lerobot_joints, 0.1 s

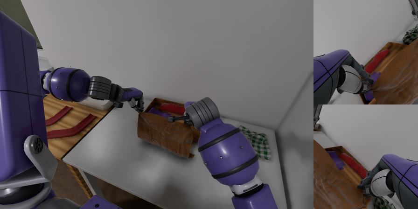R joints 98 60 -44 117 65 -76 31, 556 -213 1012, 18 6 -98, 93 30 19, 0, tips 14 49 124, 26 49 125, 3 45 125, -10 44 55. L joints 139 34 -95 114 60 -68 71, 555 10 1012, 18 -6 -98, -94 30 -19, 0, tips 17 -45 125, 25 -54 127, 5 -43 123, -11 -43 56. Torso joints 340. Base. Camera 85 -304 1468, 71 34 -61, 41 -91 -3
{"right_j1.pos": 97.7, "right_j2.pos": 60.4, "right_j3.pos": -43.5, "right_j4.pos": 117.1, "right_j5.pos": 64.9, "right_j6.pos": -75.8, "right_j7.pos": 30.9, "right_grip.pos": 0, "right_thumb_x.pos": 13.7, "right_thumb_y.pos": 48.8, "right_thumb_z.pos": 123.6, "right_index_x.pos": 25.5, "right_index_y.pos": 49.4, "right_index_z.pos": 125.5, "right_middle_x.pos": 2.7, "right_middle_y.pos": 45.4, "right_middle_z.pos": 124.6, "right_ring_x.pos": -9.9, "right_ring_y.pos": 43.6, "right_ring_z.pos": 55.4, "left_j1.pos": 139.5, "left_j2.pos": 34.4, "left_j3.pos": -94.8, "left_j4.pos": 114.2, "left_j5.pos": 59.9, "left_j6.pos": -68.3, "left_j7.pos": 71.0, "left_grip.pos": 0, "left_thumb_x.pos": 17.4, "left_thumb_y.pos": -45.3, "left_thumb_z.pos": 124.5, "left_index_x.pos": 24.8, "left_index_y.pos": -54.1, "left_index_z.pos": 126.6, "left_middle_x.pos": 4.8, "left_middle_y.pos": -43.2, "left_middle_z.pos": 123.4, "left_ring_x.pos": -10.7, "left_ring_y.pos": -42.9, "left_ring_z.pos": 55.7, "t1.pos": 339.9, "forward.pos": 0.0, "left.pos": 0.0, "turn_left.pos": 0.0}

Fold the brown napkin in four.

{"right_j1.pos": 95.2, "right_j2.pos": 62.8, "right_j3.pos": -43.4, "right_j4.pos": 120.3, "right_j5.pos": 65.0, "right_j6.pos": -74.8, "right_j7.pos": 31.9, "right_grip.pos": 0, "right_thumb_x.pos": 16.9, "right_thumb_y.pos": 63.0, "right_thumb_z.pos": 117.9, "right_index_x.pos": 20.4, "right_index_y.pos": 38.9, "right_index_z.pos": 120.9, "right_middle_x.pos": 4.6, "right_middle_y.pos": 38.3, "right_middle_z.pos": 120.5, "right_ring_x.pos": -9.9, "right_ring_y.pos": 43.7, "right_ring_z.pos": 55.4, "left_j1.pos": 138.3, "left_j2.pos": 34.9, "left_j3.pos": -95.2, "left_j4.pos": 117.3, "left_j5.pos": 58.8, "left_j6.pos": -69.2, "left_j7.pos": 72.9, "left_grip.pos": 0, "left_thumb_x.pos": 16.7, "left_thumb_y.pos": -62.7, "left_thumb_z.pos": 117.0, "left_index_x.pos": 21.3, "left_index_y.pos": -41.8, "left_index_z.pos": 122.2, "left_middle_x.pos": 5.1, "left_middle_y.pos": -39.5, "left_middle_z.pos": 120.8, "left_ring_x.pos": -10.8, "left_ring_y.pos": -42.7, "left_ring_z.pos": 55.8, "t1.pos": 340.0, "forward.pos": 0.0, "left.pos": 0.0, "turn_left.pos": 0.0}
